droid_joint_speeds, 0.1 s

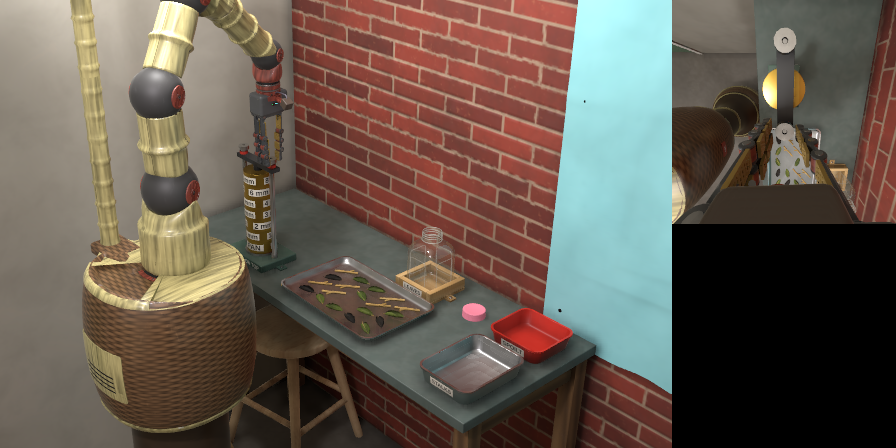R joints -22 -4 29 104 0 51 -67, 465 180 1094, 1 0 -100, 100 -1 1, 37. Torso joints 260. Base. Camera -989 -1632 2046, 61 65 -45, 73 -68 0

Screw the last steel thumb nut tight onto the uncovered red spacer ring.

[0.01, 0.01, 0.00, 0.00, 0.01, 0.01, -1.07, 0.83, 0.000, 0.000, 0.000, 0.00]
